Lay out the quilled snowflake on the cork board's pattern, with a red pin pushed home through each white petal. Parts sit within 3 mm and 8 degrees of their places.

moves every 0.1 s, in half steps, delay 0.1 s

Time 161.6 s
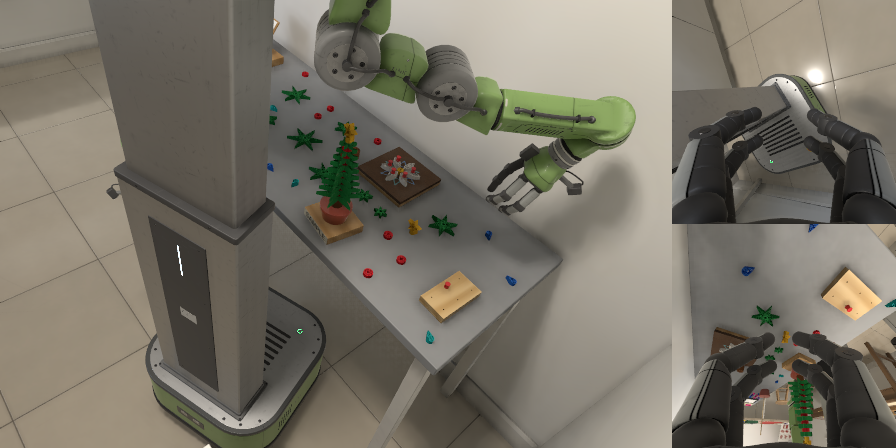C547 R601671438460591515465500406019t518483647i518517646m482517646r482483647e549605432 L402761473504591458466541585050t518533647i518467647m482467647r482533647e436639484

B528560478
B526558479
B524553480
R501500497 B522547482
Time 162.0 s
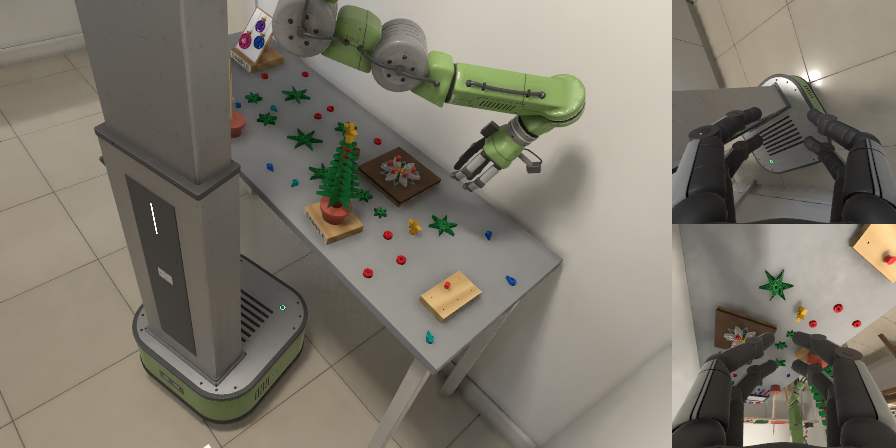C547 R587671452462591517460500408019t518483647i518517646m482517646r482483647e537605446 L390762497502591458471541586050t518533647i518467647m482467647r482533647e426639504

B519541485
B514533488
B510523491
B506513495
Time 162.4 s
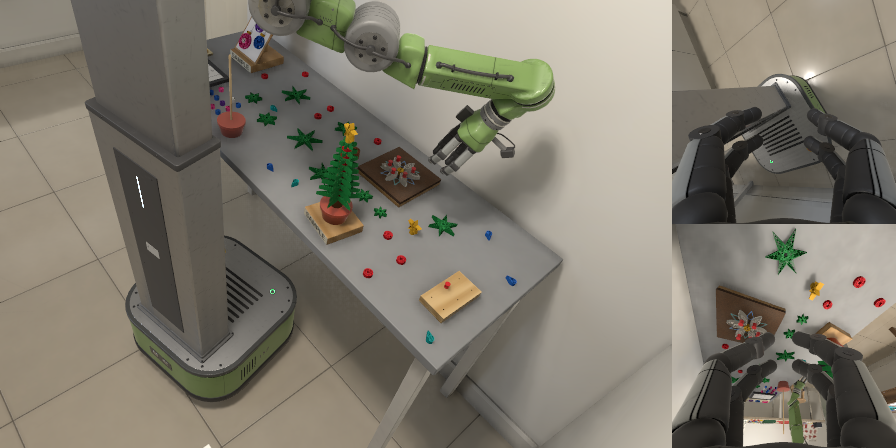C547 R577671462462591518456500410019t518483647i518517646m482517646r482483647e526605459 L382762515500591458475541588050t518533647i518467647m482467647r482533647e418639522

B503505498
hold
hold
hold
